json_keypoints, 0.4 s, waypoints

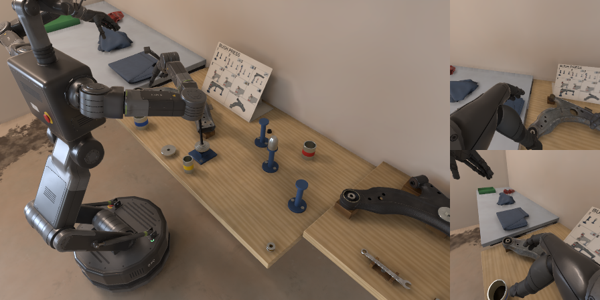R 432 28 1019, -33 47 -82, 81 58 0, 86, tips 15 -4 125, 24 97 125, 6 97 125, -10 40 66, -21 39 60. L 437 310 1171, 20 -54 -82, -94 -35 0, 96, tips 15 12 123, 21 -106 124, 4 -106 125, -13 -107 122, -28 -104 102. Base. Camera -397 -1135 1833, 55 48 -68, 64 -77 -1
{"right": {"points": [472.0, -27.8, 1117.0, 389.1, -2.4, 1018.6, 475.4, 59.0, 1018.7], "thumb": [15.0, -3.8, 124.6], "index": [23.8, 96.9, 125.1], "middle": [5.9, 97.2, 125.0], "ring": [-9.9, 40.5, 66.1], "little": [-21.2, 39.0, 59.8]}, "left": {"points": [413.2, 374.7, 1269.2, 382.2, 289.8, 1171.2, 491.1, 329.9, 1170.8], "thumb": [15.0, 12.0, 123.1], "index": [21.1, -105.6, 124.2], "middle": [4.0, -106.2, 125.3], "ring": [-12.6, -106.9, 121.5], "little": [-28.2, -104.4, 102.2]}, "base": [0.0, 0.0, 0.000]}

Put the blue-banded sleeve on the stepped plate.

{"right": {"points": [472.3, -29.8, 1116.9, 389.4, -4.2, 1018.5, 475.5, 57.1, 1018.7], "thumb": [14.8, -3.8, 124.9], "index": [23.9, 97.0, 125.1], "middle": [5.9, 97.0, 125.0], "ring": [-9.9, 40.6, 66.0], "little": [-20.9, 38.9, 59.8]}, "left": {"points": [413.4, 372.5, 1269.8, 382.4, 287.8, 1171.7, 491.3, 327.9, 1171.2]}, "base": [-6.2, 32.6, -0.009]}
